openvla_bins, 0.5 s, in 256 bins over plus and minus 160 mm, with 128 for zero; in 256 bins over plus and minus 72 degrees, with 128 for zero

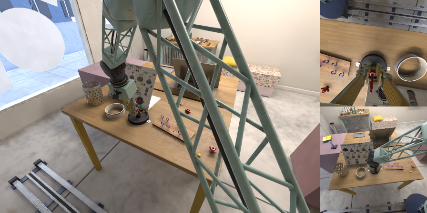R -172 31 900, 13 65 75, -88 -28 39, 21. Base. Camera 651, 0 -81 -59

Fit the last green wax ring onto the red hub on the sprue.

129 129 132 128 128 128 52 128 128 128
